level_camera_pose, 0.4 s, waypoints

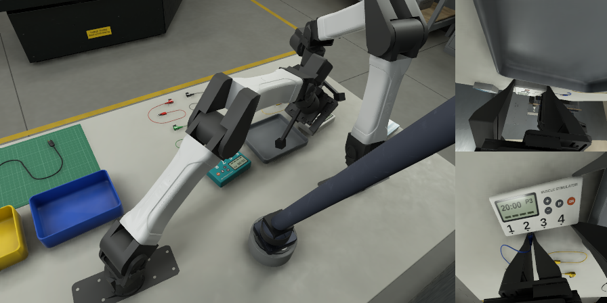R 295 613 762, -1 100 3, -76 1 -65, 7. L 270 607 676, 50 74 45, -65 -2 76, 59. Camera 631, 4 73 68, 100 -6 0
R574653440499600503424501435007 L567652419550574545435498576059

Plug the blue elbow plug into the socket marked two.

R574653440498600502424499435000 L567652419550574545435498576050
